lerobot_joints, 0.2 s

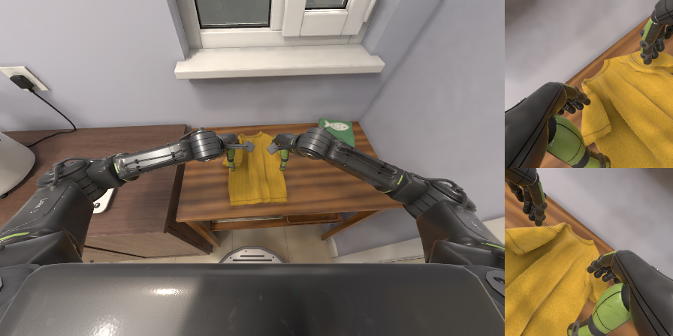R joints 46 40 -61 116 32 -72 56, 468 -94 85, 0 12 -99, 97 22 3, 82, tips 15 -2 124, 21 96 126, 4 95 125, -13 96 122, -28 96 107. L joints 56 36 -76 116 28 -76 75, 468 65 86, 2 -13 -99, -100 9 -3, 83, tips 15 2 125, 21 -96 126, 4 -96 126, -12 -96 122, -28 -96 106. Torso joints 423. Base. Head 0 57. Camera 92 0 598, 54 0 -84, 0 -100 0
{"right_j1.pos": 45.5, "right_j2.pos": 40.0, "right_j3.pos": -61.5, "right_j4.pos": 116.3, "right_j5.pos": 31.7, "right_j6.pos": -72.3, "right_j7.pos": 55.8, "right_grip.pos": 86, "right_thumb_x.pos": 14.9, "right_thumb_y.pos": -1.5, "right_thumb_z.pos": 124.4, "right_index_x.pos": 21.1, "right_index_y.pos": 95.7, "right_index_z.pos": 125.6, "right_middle_x.pos": 4.1, "right_middle_y.pos": 95.4, "right_middle_z.pos": 125.3, "right_ring_x.pos": -13.0, "right_ring_y.pos": 96.0, "right_ring_z.pos": 122.0, "right_little_x.pos": -28.0, "right_little_y.pos": 95.6, "right_little_z.pos": 106.8, "left_j1.pos": 56.3, "left_j2.pos": 36.2, "left_j3.pos": -75.6, "left_j4.pos": 115.8, "left_j5.pos": 28.0, "left_j6.pos": -76.4, "left_j7.pos": 74.6, "left_grip.pos": 86, "left_thumb_x.pos": 14.9, "left_thumb_y.pos": 2.0, "left_thumb_z.pos": 124.5, "left_index_x.pos": 21.0, "left_index_y.pos": -95.5, "left_index_z.pos": 125.8, "left_middle_x.pos": 3.7, "left_middle_y.pos": -95.8, "left_middle_z.pos": 125.7, "left_ring_x.pos": -12.5, "left_ring_y.pos": -95.9, "left_ring_z.pos": 121.8, "left_little_x.pos": -27.5, "left_little_y.pos": -96.5, "left_little_z.pos": 106.4, "t1.pos": 422.7, "forward.pos": 0.0, "left.pos": 0.0, "turn_left.pos": 0.0, "pan.pos": 0.0, "tilt.pos": 57.4}

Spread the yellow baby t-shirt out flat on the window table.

{"right_j1.pos": 43.2, "right_j2.pos": 41.8, "right_j3.pos": -62.7, "right_j4.pos": 120.9, "right_j5.pos": 29.0, "right_j6.pos": -73.9, "right_j7.pos": 57.1, "right_grip.pos": 93, "right_thumb_x.pos": 14.9, "right_thumb_y.pos": -5.5, "right_thumb_z.pos": 124.4, "right_index_x.pos": 21.1, "right_index_y.pos": 99.7, "right_index_z.pos": 125.6, "right_middle_x.pos": 4.1, "right_middle_y.pos": 99.4, "right_middle_z.pos": 125.3, "right_ring_x.pos": -13.0, "right_ring_y.pos": 100.0, "right_ring_z.pos": 122.0, "right_little_x.pos": -28.0, "right_little_y.pos": 99.6, "right_little_z.pos": 104.8, "left_j1.pos": 55.5, "left_j2.pos": 36.7, "left_j3.pos": -78.5, "left_j4.pos": 120.0, "left_j5.pos": 25.2, "left_j6.pos": -79.3, "left_j7.pos": 77.4, "left_grip.pos": 93, "left_thumb_x.pos": 14.9, "left_thumb_y.pos": 6.0, "left_thumb_z.pos": 124.5, "left_index_x.pos": 21.0, "left_index_y.pos": -99.5, "left_index_z.pos": 125.8, "left_middle_x.pos": 3.7, "left_middle_y.pos": -99.8, "left_middle_z.pos": 125.7, "left_ring_x.pos": -12.5, "left_ring_y.pos": -100.0, "left_ring_z.pos": 121.7, "left_little_x.pos": -27.6, "left_little_y.pos": -99.5, "left_little_z.pos": 104.4, "t1.pos": 422.1, "forward.pos": -0.2, "left.pos": 0.0, "turn_left.pos": 0.0, "pan.pos": 0.1, "tilt.pos": 57.4}
